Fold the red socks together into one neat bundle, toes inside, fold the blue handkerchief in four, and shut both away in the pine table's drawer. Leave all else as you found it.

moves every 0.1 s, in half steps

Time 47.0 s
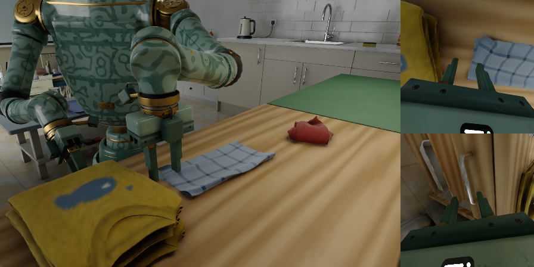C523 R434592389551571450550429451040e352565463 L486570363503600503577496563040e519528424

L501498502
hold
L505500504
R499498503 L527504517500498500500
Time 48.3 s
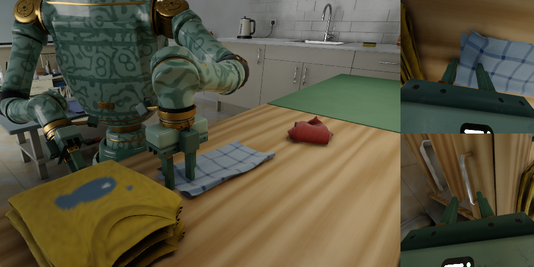C523 R434592389550571450550429451040e352565463 L493577367503600502576496565040e525532430

R511508494
R521518489 L501504502500500500460
R527520488
R526520489
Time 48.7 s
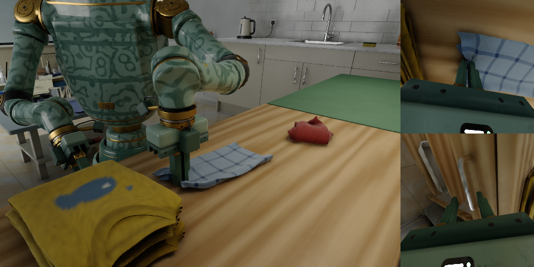C523 R439596387551571451550429450040e356564462 L493577367503600502576497565003e525532430

R521518489
R518514491500500500460 L501500502
R511508494 L504486503
L506472506
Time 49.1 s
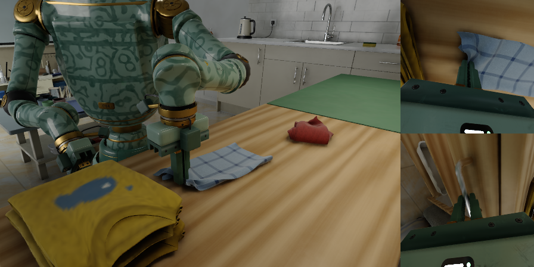C523 R442599385551571451550429451012e360564460 L494576367503600502576496565003e526531430

L503476505
hold
hold
L500498500
hold
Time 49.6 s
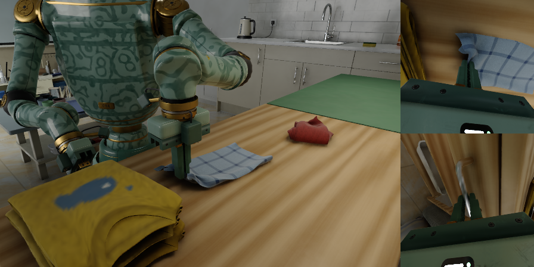C523 R442599385551571450551429451012e360564460 L494573368503600502576496565003e527530430

hold
R497500504 L501494502
R484500517 L508474507494500506500
R468500533 L516452514489500513500
R454502545 L524436523488500516500
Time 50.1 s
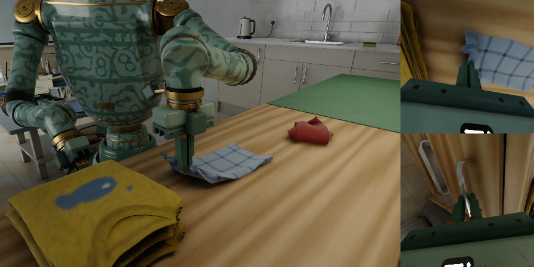C523 R438599388551571450551429451012e356565463 L496568369498600498576503565003e531528432

R448502551 L535428531490500515500
R445502554 L546432539490500515500
R443502555 L554442546488500516500
R444502557 L562460553488500516500
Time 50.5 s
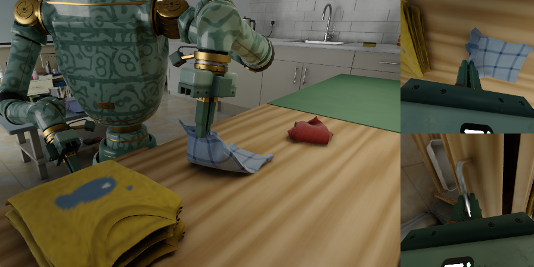C523 R428599398551570450551429452012e343568473 L504555376489599490575515564003e546521445

R444502557 L567478557488500516500
R446502556 L567502557489500517500
R446502556 L563522555491500516500
R446502556 L555540548488502516500
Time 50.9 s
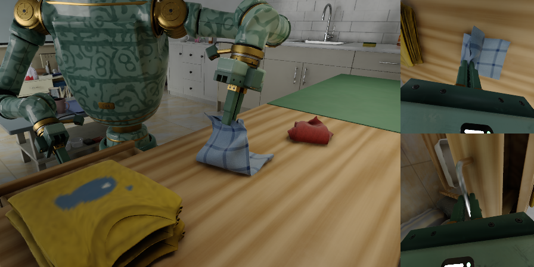C523 R414599411550570450551429452012e329566483 L520554390476595480572531562003e559502468

R444502557 L549552540485502515500
R444502557504502498500 L548560531485498515500
R448502555 L539564527487498514500
R455502547 L527554520487498514500
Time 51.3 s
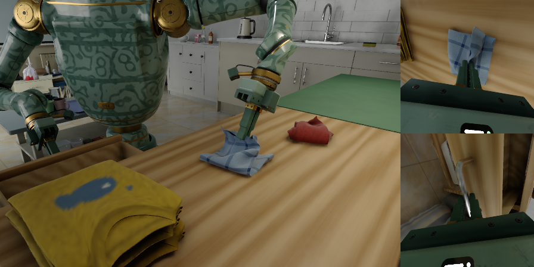C523 R401599423550570449551429452012e316560495 L529568397465589471568546558003e559484476

R465502537 L516536512487500514533
R482502521
R496500509502500499500 L505500504499500498500
L513494511510500488500
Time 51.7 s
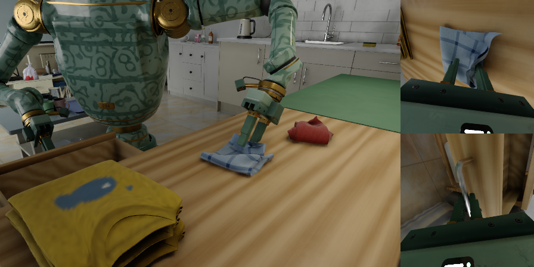C523 R396599428550570449551429452012e311557499 L532572398460585466565552555036e560485478

L522490520520500478500
L523480522523500472500
L518468517523500472500
L501456502519500476505
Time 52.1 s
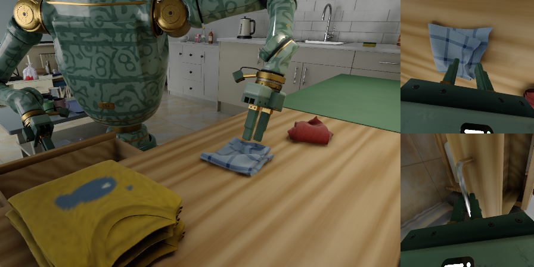C523 R396599428550570449551429452012e311557499 L536568402477595480573530562036e558480476

L480452484516500480504
L461476473519500481500
L447446426502496483500
L432466416501498486500
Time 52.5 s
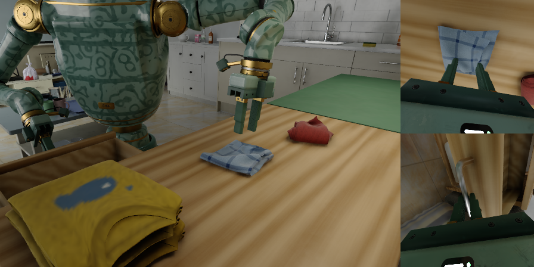C523 R396599428550570449551429452012e311557499 L530561397490599491575513564040e558487467

L417524442517502482500
L416564461526504481500
L445554473519502485500
L479520486507500492500
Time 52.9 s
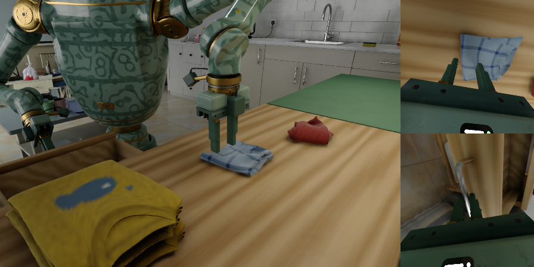C523 R396599428551570450551429452012e311557499 L517566386504600504576494565040e539473439

hold
hold
L500498500
L500500500498498501500
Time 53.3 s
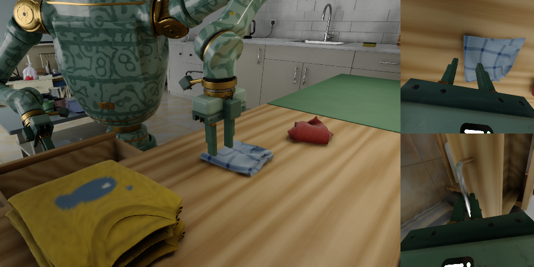C523 R396599428550570450551429452012e311557499 L516567385507600505576492565040e538473437

L508502502498490501500
L514506504500484500500
L516508505501480502500
L515512503501480502500
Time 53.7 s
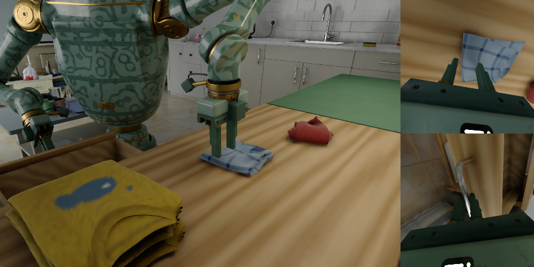C523 R396599428550570450551429452012e311557499 L518568385506600505570492571040e539474438

L510530502500488500500
L503546501
L499536503
L501518502498500501500
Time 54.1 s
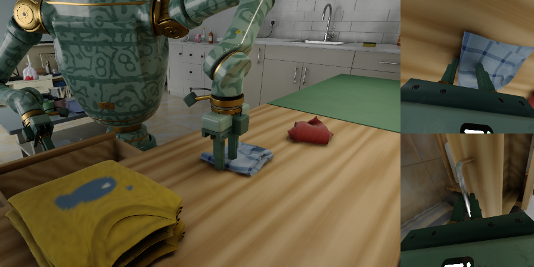C523 R396599428550570450551429452012e311557499 L519577386505600506565492576040e538477435

hold
hold
hold
L501504502
L500504500500500500460
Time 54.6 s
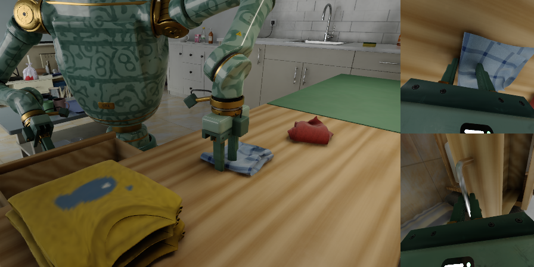C523 R396599428550570450551429452012e311557499 L519577386504600505565493576040e539478436

hold
L501504502
hold
L502500504
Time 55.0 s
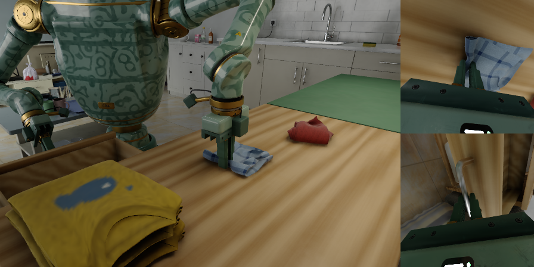C523 R396599428550570450551429452012e311557499 L519577386504600505565493576010e538478436

L504474503500500496500
L505442504499502494500
L506416511496502493500
L510408519497502490500
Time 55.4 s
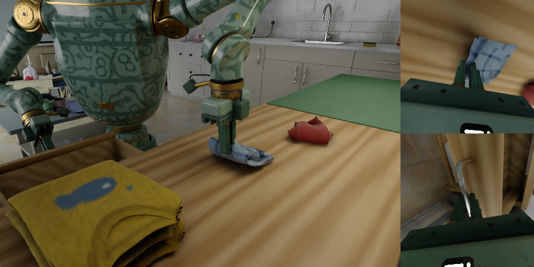C523 R396599428550570450551429452012e311557499 L520566387508600503565492576009e540472440

L513406529496504488500
L515408537496504488500
L518410542498502488500
L519412544498502488500e503450560
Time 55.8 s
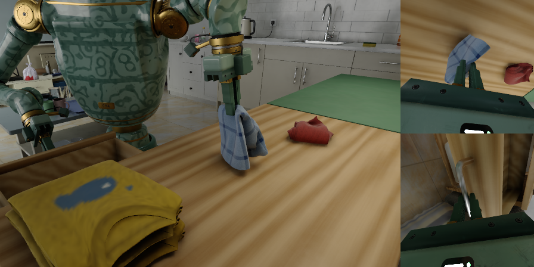C523 R396599428550570450551429452012e311557499 L523546394516599499566490575009e543462453

L519422540498504488500
L515436533498504488500
L510462519498502492500
hold
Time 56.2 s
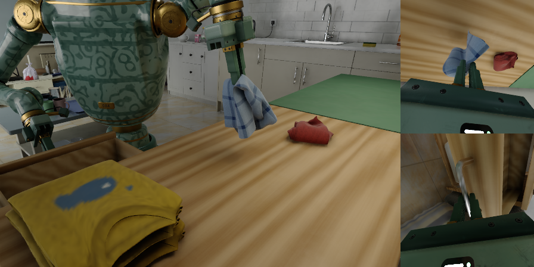C523 R396599428550570450551429452012e311557499 L526533400523597496567487573009e543454463

L501498502
hold
hold
hold
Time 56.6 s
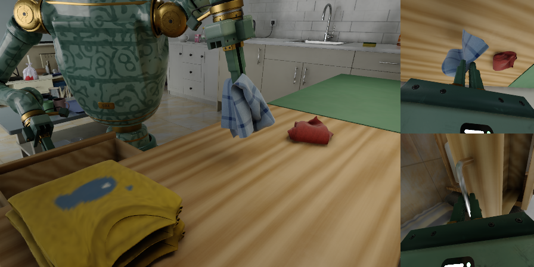C523 R396599428550570450551429452012e311557499 L526533400524597496567487573009e543454463

hold
hold
hold
hold
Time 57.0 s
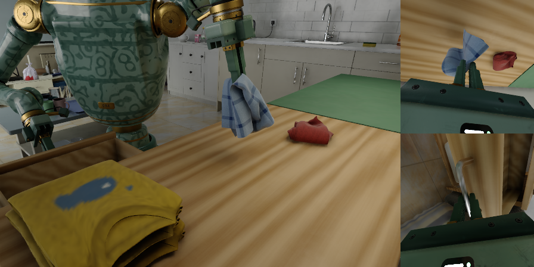C523 R396599428550570450551429452012e311557499 L526533400524597496567487573009e543454463

hold
hold
hold
hold
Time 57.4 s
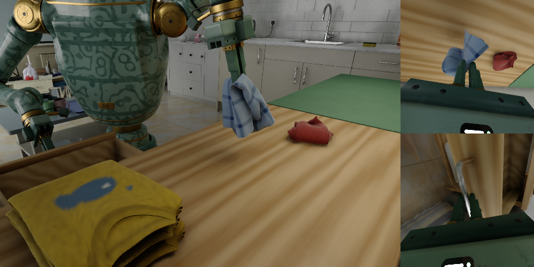C523 R396599428550570450551429452012e311557499 L526533400524597496567487573009e543454463

hold
hold
hold
hold
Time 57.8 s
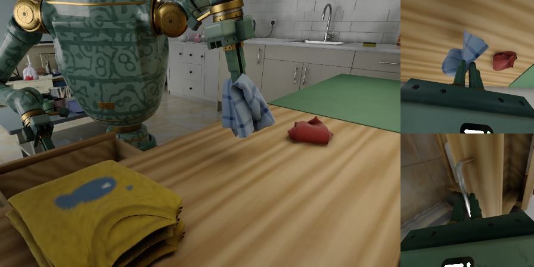C523 R396599428550570450551429452012e311557499 L526533400524597496567487573009e543454463

L502498504500498500500
L506498508500496500500
L511498512501492502500
L517498518501486502500e511510517
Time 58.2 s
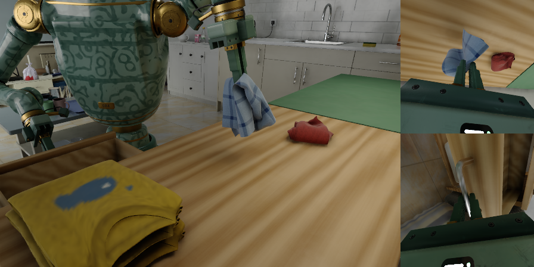C523 R396599428550570450551429452012e311557499 L527532402523597497564487576009e544454465

L520498525501480502500e519516524
L521502532500476504500e522520529
L517508536500474504500e528528531
L506516537500474504500e534548525
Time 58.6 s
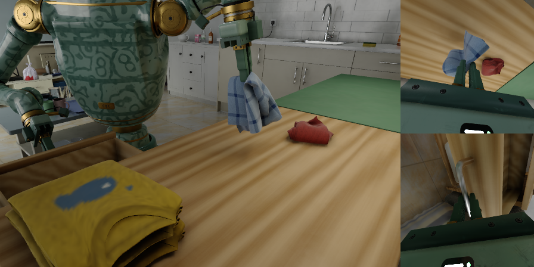C523 R396599428550570450551429452012e311557499 L531533408520598501551489586009e549459471

L495520532500476504500e538566516
L484520525502482504500e537578505
L477516517502490504500e531586495
L473514510500494504500e527600488
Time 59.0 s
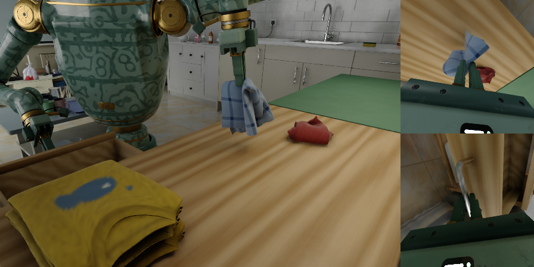C523 R396599428550570450551429452012e311557499 L529537413517599503539490591009e557476473

L476512506499496503500e519604481
L486508508501496502500e509600479
L489506506e500590484
Re502504499 L487504500500500500500e497560481
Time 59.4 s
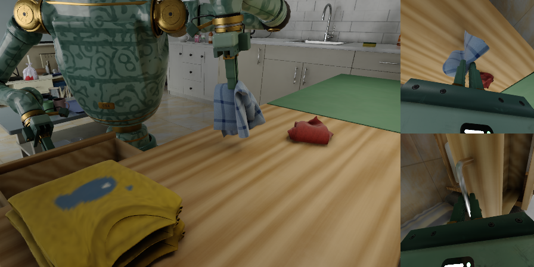C523 R396599428550570450551429452012e311557499 L524539414514599503536492593009e560498469

L483504498500502500500e496526484
L478502501498502501500e494510485
L473506501499502503500e497510486
L470502498500502504500e495508482
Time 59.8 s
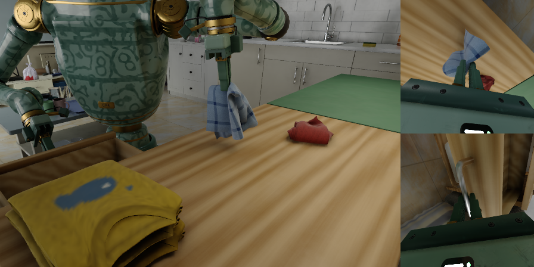C523 R396599428550570450551429452012e311557499 L519540414513599503538492592009e558502465

L462500497500504504500e491506475
L458498498498506505500e490504473
L452496496498508505500e487502466
L452494494500510504500e485494463
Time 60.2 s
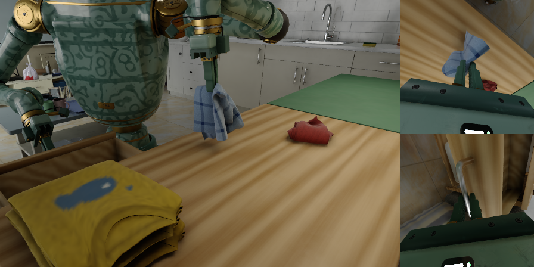C523 R396599428550570450551429452012e311557499 L510540413510599502542494591009e556503459

L449488493500512504500e484488461
L447484494498514505500e481488460
L445482495498514505500e482484462
L448478496499516507500e481480465
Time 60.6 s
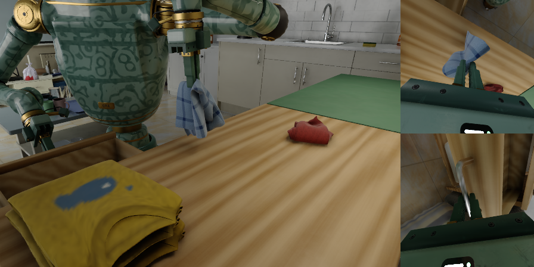C523 R396599428550570450551429452012e311557499 L498537411507600500551496586009e552500450

L451474497501516506500e479472466
L453472498501516506500e482470471
L458472498498516505500e479470473
L463472499500514504500e484470479
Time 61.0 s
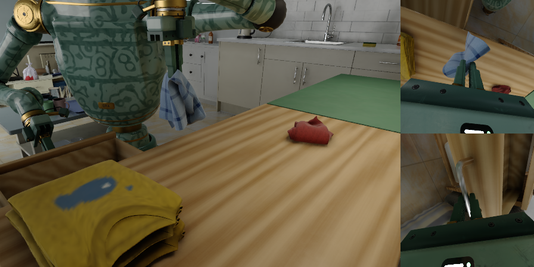C523 R396599428550570450551429452012e311557499 L488531411504600500561498579009e548494443

L470472500500510504500e484470483
L476472502500510504500e486476487
L480476501500508504500e492478493
L488482502501506502500
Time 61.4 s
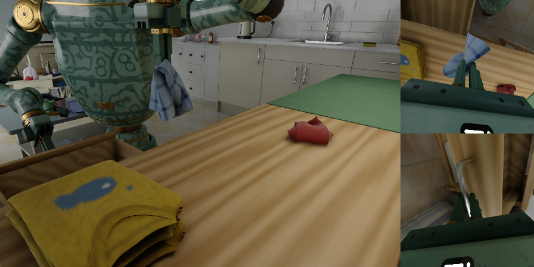C523 R396599428550570450551429452012e311557499 L482526410501600500567500574009e545488440

L492486502501504502500
L496492500
hold
hold
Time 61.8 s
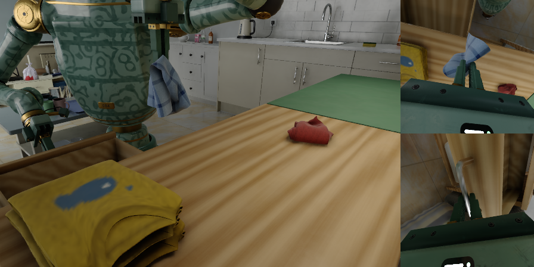C523 R396599428550570450551429452012e311557499 L481524410500600500568500573009e545487440

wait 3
L501500502
hold
hold
L498502505
L484514517501496497500
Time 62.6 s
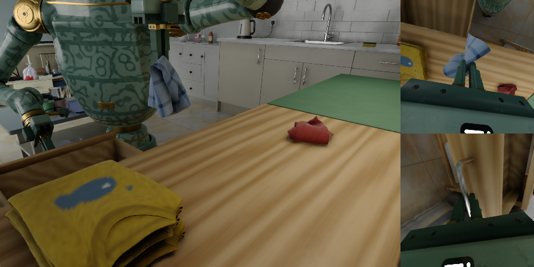C523 R396599428550570450551429452012e311557499 L481524411500600500568500573009e545487440

L469528530504490491500
L456540544508482485500
L449548552510476481500
L447556553514474479500
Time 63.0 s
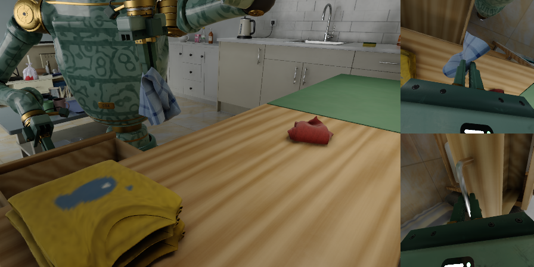C523 R396599428550570450551429452012e311557499 L472533420511599506558489581009e537485431

L448560551514472479500
L452568542514472479500
L458576532512474480500
L467584518512474480500
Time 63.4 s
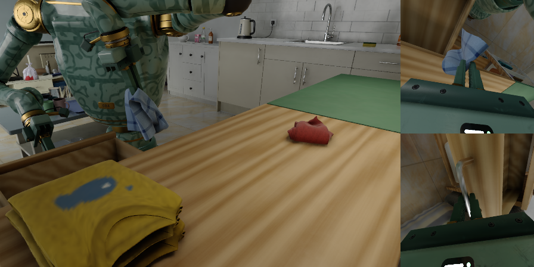C523 R396599428550570450551429452012e311557499 L461548429525595520537472589009e520487419

L472588506512472480500
L478586498512472480500
L483582493511474483500
L480570484506484490500
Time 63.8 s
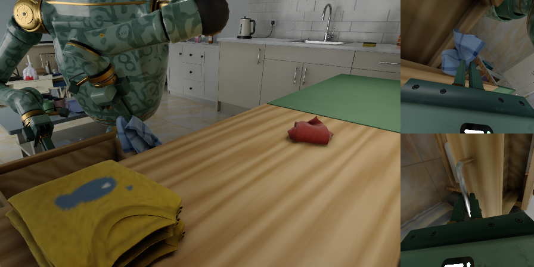C523 R396599428550570450551429452012e311557499 L456567429534587535512459590009e507498412

L474558473
L470552469
L467550468
L466548466
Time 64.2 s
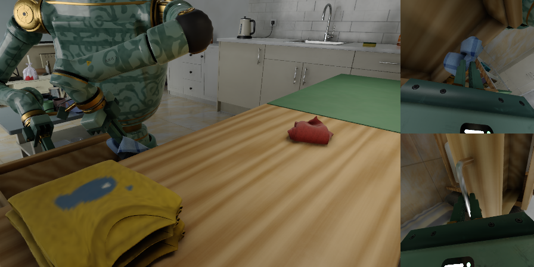C523 R396599428550570450551429452012e311557499 L449580423534586537510458590009e498507411

L463546465
L461544466
L461544466
L463548470
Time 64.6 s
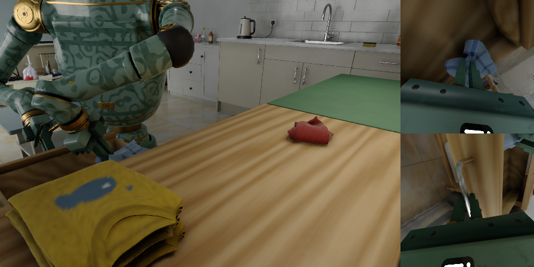C523 R396599428550570450551429452012e311557499 L442589416534586537510458590009e488515411

L467552472
L467552472
L465548473
L468538474
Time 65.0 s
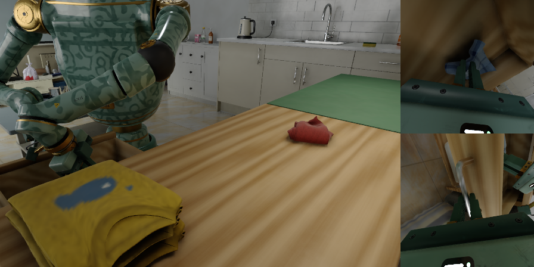C523 R396599428550570450551429452012e311557499 L433601409534586537510458590009e476524413

L474526477498500501500
L486514487
L497504495
hold
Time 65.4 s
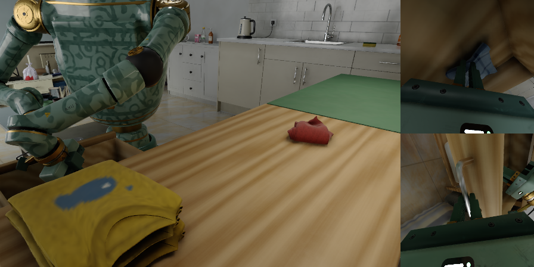C523 R396599428550570450551429452012e311557499 L429605406534587536510459590009e470527415

hold
hold
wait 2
L501498497
hold
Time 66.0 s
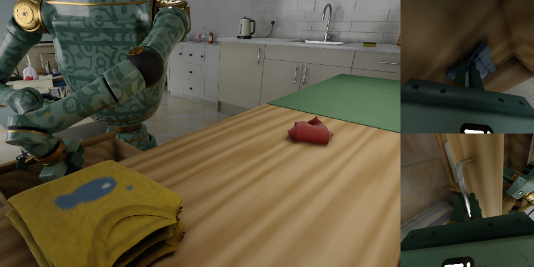C523 R396599428550570450551429452012e311557499 L430605406534587536510459591009e470527415

hold
hold
hold
L501498502500500500531
L498494501
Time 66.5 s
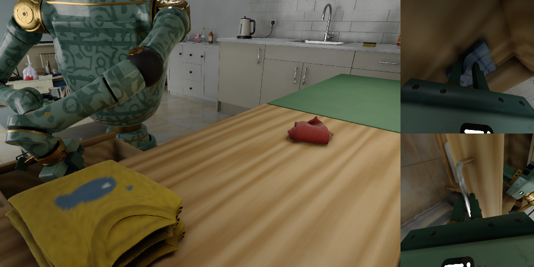C523 R396599428550570450551429452012e311557499 L430605406534587536510459590037e470527415

L491482491
L484468483500498500500
L487450489496492502500
L496428497494486501500
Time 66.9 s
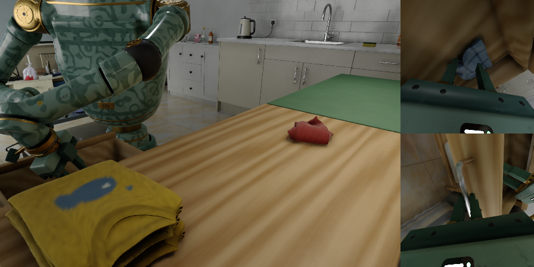C523 R396599428551570450551429452012e311557499 L427596403532588536506460592040e470522414

L506406503491480500500
L515388508489476501500
L527380513489476501500
L542382519491476500500
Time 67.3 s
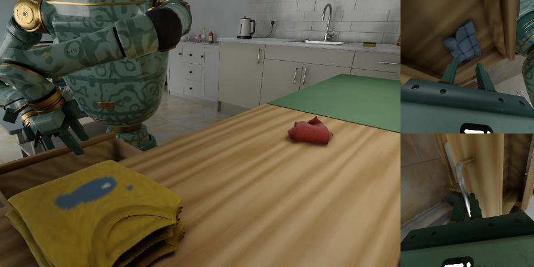C523 R396599428551570450551429452012e311557499 L431572405525591532491469595040e482505409

L562394519492474502500
L585412515492474502500
L607438509491474500500
L619464502491474500500
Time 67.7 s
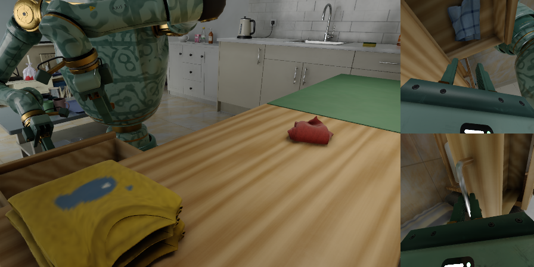C523 R396599428551570450551429452012e311557499 L451555408517594529473476593040e506490413

L626482498491474500500
L630492496491474500500
L630496494489476501500
L630496494488476499512
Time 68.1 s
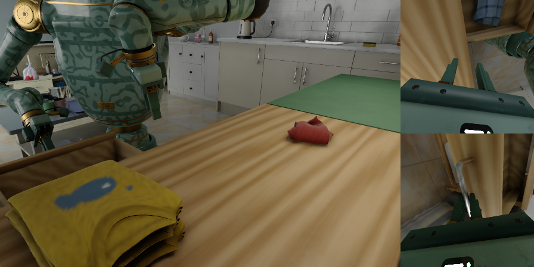C523 R396599428551570450551429452012e311557499 L479553406510597524455483588040e533489427

L631496495490474498500
L632498500491474500534
L631498507489476501500
L630498514488476499523
